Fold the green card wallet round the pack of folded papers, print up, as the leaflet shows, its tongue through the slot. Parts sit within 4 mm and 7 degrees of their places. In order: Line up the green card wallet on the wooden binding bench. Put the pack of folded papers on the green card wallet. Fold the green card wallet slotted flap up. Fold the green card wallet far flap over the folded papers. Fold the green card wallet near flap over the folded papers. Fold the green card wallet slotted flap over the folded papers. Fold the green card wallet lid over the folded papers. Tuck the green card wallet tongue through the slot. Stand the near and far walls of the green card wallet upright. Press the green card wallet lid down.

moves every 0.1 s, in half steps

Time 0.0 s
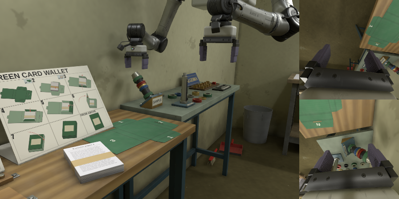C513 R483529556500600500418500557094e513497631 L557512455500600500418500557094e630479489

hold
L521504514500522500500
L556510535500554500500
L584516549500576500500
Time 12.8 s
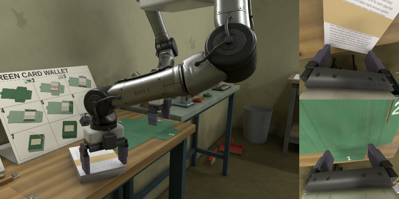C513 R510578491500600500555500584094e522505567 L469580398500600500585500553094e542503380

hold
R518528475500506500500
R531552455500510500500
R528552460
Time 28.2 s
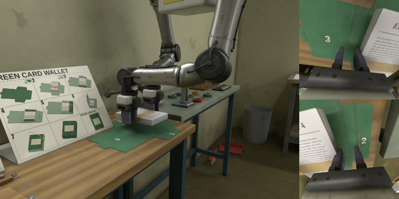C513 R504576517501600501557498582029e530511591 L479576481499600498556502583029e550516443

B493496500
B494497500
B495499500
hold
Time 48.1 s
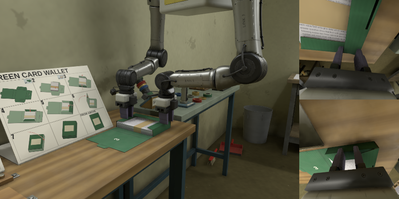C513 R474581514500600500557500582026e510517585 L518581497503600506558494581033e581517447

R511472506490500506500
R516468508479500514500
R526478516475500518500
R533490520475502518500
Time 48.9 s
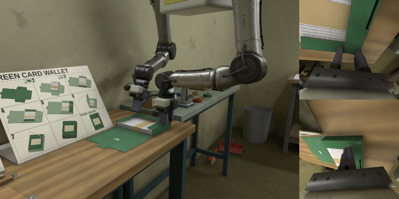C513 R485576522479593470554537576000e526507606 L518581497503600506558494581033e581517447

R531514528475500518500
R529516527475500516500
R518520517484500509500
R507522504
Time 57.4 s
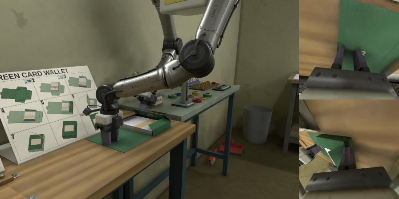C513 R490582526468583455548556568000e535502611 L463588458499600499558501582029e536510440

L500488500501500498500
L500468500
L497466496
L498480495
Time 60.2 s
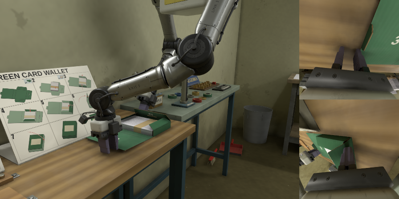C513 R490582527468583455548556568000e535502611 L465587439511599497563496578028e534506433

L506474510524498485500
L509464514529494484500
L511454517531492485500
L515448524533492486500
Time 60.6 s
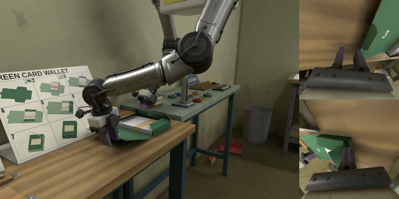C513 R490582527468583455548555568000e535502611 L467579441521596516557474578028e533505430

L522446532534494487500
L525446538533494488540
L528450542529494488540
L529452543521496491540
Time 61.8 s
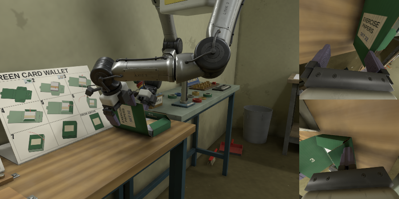C513 R490582527468583455548556568000e535502611 L477560455529587541550450571094e544508428

L513496527
L525496556
L527508573503500499500
L521522577504500497500
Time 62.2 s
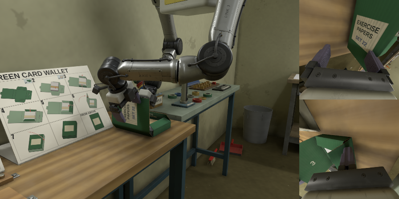C513 R490582527468583455548556568000e535502611 L481561467529586542550449570094e547511432

L515536574505500496500
L513550566507500495500
L509556559510500494500
L507558551510500494500
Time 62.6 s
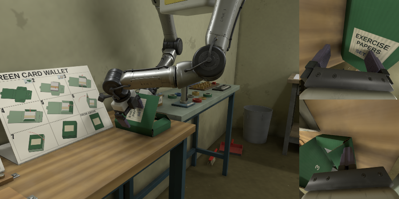C513 R490582527468583455548556568000e535502611 L483571481533582547548443567094e546514442

L504554539510500494500
L504548527508500493500
L505528521
L510510519499498502500
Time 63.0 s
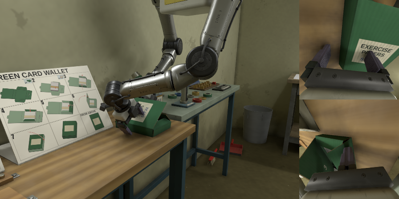C513 R490582526468583455548555568000e535502611 L484579487536578551545438564093e542514448

L513498518493498505500
L517494520489500508500
L514492521485500510500
L515494519482500513500
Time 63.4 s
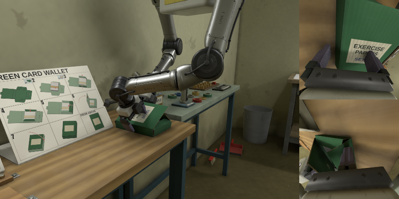C513 R490582527468583455548555568000e535502611 L487578491531584544549446569093e547515448

L515498519479500514500
L514502516479500514500
L510504515482500513500
L508506511482500513500
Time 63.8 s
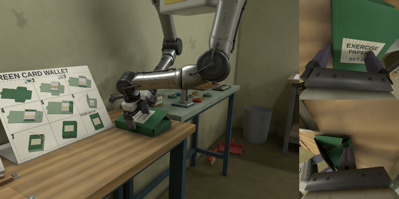C513 R490582526468583455548555568000e534502611 L489578494522592532553462575094e552517449

L507508508483500511500
L506508506485500510500
L504508502488500510500
R499504497 L505510503490500506500
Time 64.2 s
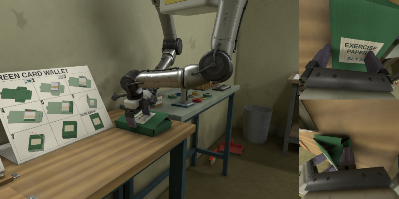C513 R490582527469584455548555568000e534502611 L489579494515596523556473578093e555517450

L505510503494500503500
hold
hold
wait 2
R500500500
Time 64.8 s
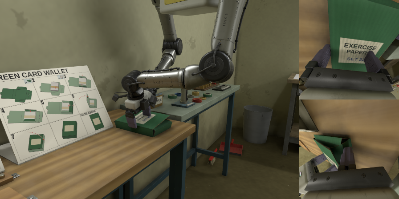C513 R490583527469584455549555568000e535502611 L490579495515597521556474579094e555517450

R501496503
R499494502
R500492500
hold
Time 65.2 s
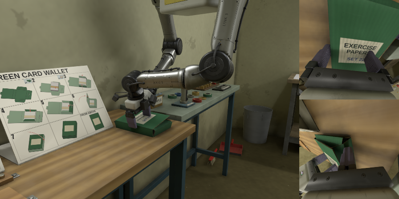C513 R490581527469584455548555568000e535502612 L490579495514597521556474579094e555517450

R500500500
R498504499
R499508497
hold
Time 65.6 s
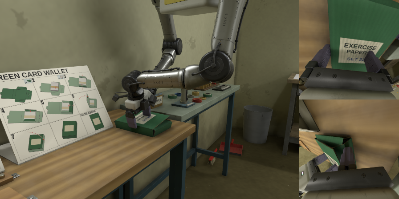C513 R490582527468584455548555568000e534502611 L490579495514597521556475579094e555517450

hold
hold
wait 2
L500504500497500501500
L502504501495500502500
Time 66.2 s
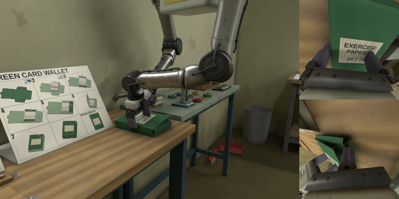C513 R490582527468584455548555568000e534502611 L490580495514597521556475579094e555517450

L500504500493500505500
L500504500493500505500
L502506501493500505500
L502506501493500505500
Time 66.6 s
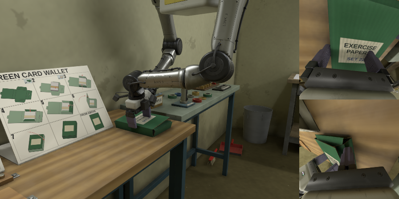C513 R490582527468584455548555568000e534502611 L490580494512598516556480580094e556517450

hold
hold
hold
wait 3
L502502501499500502500
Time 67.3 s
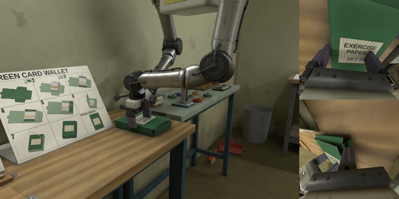C513 R490582527468584455548555568000e535502611 L490580495510598514557482580094e556517451

L504504502496500503500
L504504502496500503500
L502504501496500503500
hold
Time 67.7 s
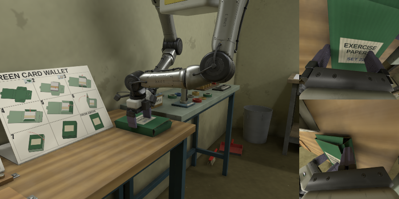C513 R490582527468584455548555568000e535502611 L490581495508599512557485581094e556517451

hold
hold
hold
L502504501497500501500
L502504501494500503500
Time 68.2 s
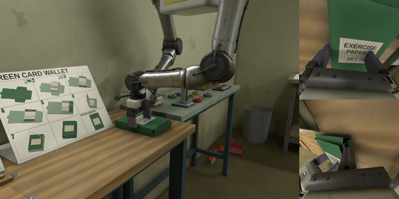C513 R490582527468584455548555568000e535502611 L490581495508599511557486581094e556517451

L502506501493500505500
L502506501493500505500
hold
L500504500496500503500
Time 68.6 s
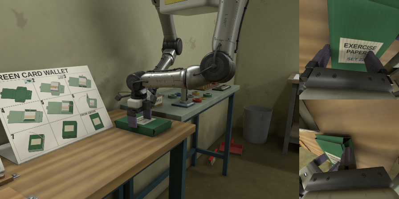C513 R490582527468584455548555568000e535502611 L490581495506600508558490581094e557518451

L500504500496500503500
hold
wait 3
R502502501
R503498504
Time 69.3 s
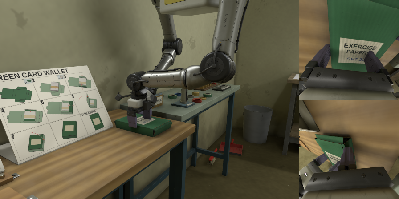C513 R490582527469584455548555568000e534502612 L490581495505600507558491581094e557518452

R503492506
R504490509
R503494506 L499502497500500500500
L499502497503500499500
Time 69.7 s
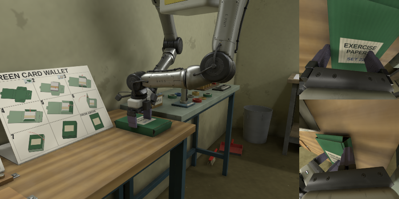C513 R491580528469584455548555568000e535501613 L490581495505600508558491581094e557518451

L498500495504500497500
L498498495505500496500
L497498496506500497500
R500500500 L496498498507500495500
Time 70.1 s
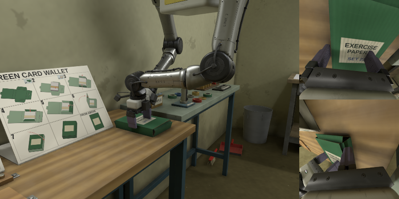C513 R491580528469584455549555568000e535501613 L490581494508599512557485581094e556517451

L498498499
hold
hold
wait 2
L502504501
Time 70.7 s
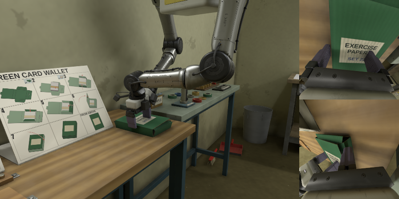C513 R491580528469584455549555568000e535501613 L490580494510599513557483580094e556517451

L503504504496500503500
L503504504495500504500
L503506504495500504500
L503506504493500505500
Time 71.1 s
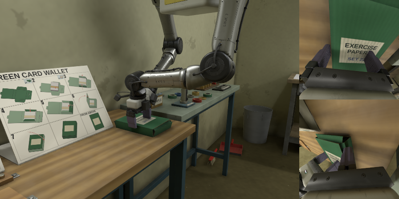C513 R491580528469584455548555568000e535501613 L490581494507599511557487581094e556517451

L503506504493500505500
L503506504494500503500
L502506501
L500504500
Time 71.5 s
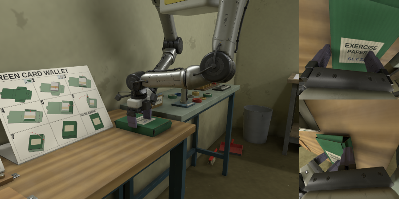C513 R491580528469584455548555568000e535501613 L490581495506600508558490581094e557518451

L499504497500498500500
L497502496503498499500
L497500496504500497500
L497498496506500497500
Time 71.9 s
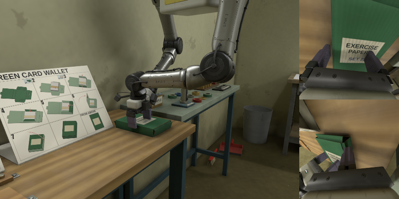C513 R491580528469584455549555568000e535501613 L490581494507599510557487581094e556517451

L498496499507500495500
hold
L498500499503500499500
hold
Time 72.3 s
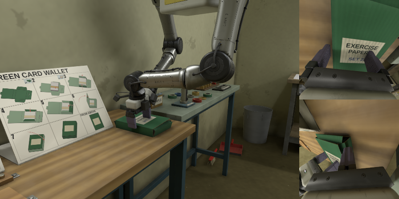C513 R491580528469584455549555568000e535501613 L490581494509599514557483580094e556517450

hold
hold
R498504499
R499506497
R499508497e492504498
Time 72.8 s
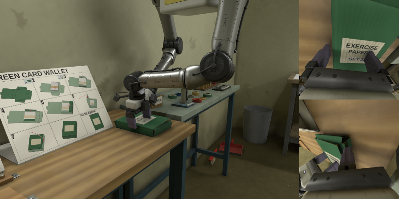C513 R491581528469584455549554568000e535501612 L489581494510599514557483580094e556517450

R498508499
R496506498
R497504496
hold
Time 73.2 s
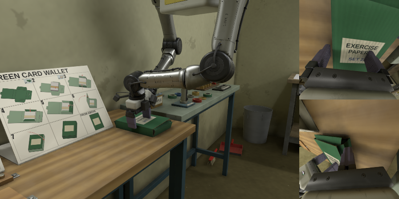C513 R490582528469584455548555568000e534502612 L489580494510599514557483580094e556517450

R497504496
L500502500
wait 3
R497506496 L502502501
L503502504
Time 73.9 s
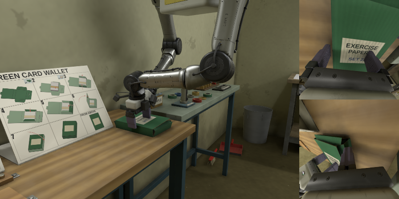C513 R490582528469584455548555568000e534502612 L489580494509599514557483580093e556517450

R498508495
R497508494 L504502505
hold
hold
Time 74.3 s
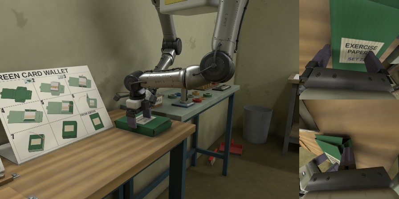C513 R490582527468583455548555568000e534502612 L490580494509599514557483580094e556517451

hold
hold
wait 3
L500502500497500501500
L499504497
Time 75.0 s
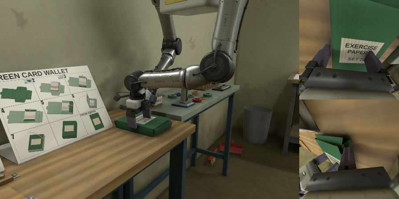C513 R490582527468583455548555568000e534502612 L490581494509599513557484581094e556517451

L499504497494500503500
L499504497493500505500
L501504498493500505500
L500506500493500505500
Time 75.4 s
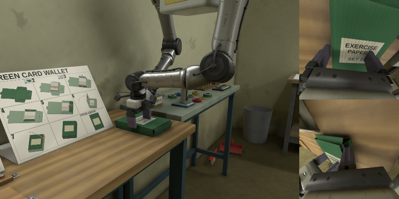C513 R490582527468583455548555568000e534502612 L490581494506599509557489581094e556517451

L500506500494500503500
L500504500495500504500
hold
hold
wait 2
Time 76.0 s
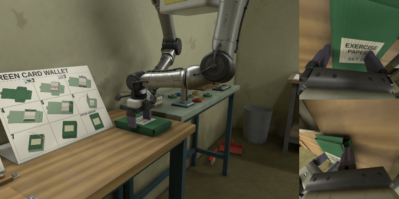C513 R490582527468583455548555568000e534502612 L490581494505600507558491581094e557517451

hold
R502506501
R503506504
L501504498497500501500
hold
L501504498496500503500
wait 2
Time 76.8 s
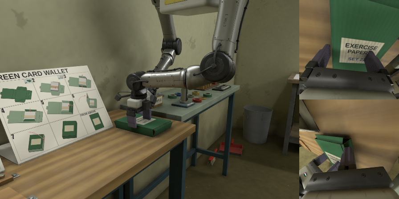C513 R490582527468583455548555568000e534502612 L490581494504600506558492581094e557518451

hold
hold
L501504498500500500500e495498493
L499504497501500498500
hold
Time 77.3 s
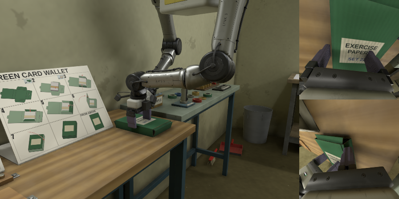C513 R490582527468583454548555568000e534502612 L490581494506600508558491581094e556517450

L499502497500500500500
hold
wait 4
R503506504
R504506505
